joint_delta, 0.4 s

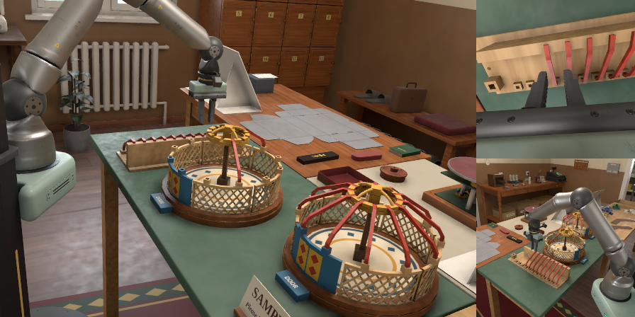R joints 25 34 -26 95 17 55 86, 431 -379 112, 0 0 -100, -60 80 0, 22. Torso joints 485. Base. Camera -963 -712 596, 91 14 -39, 19 -98 10

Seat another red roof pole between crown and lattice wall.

R498574549495518426496500 B500500500
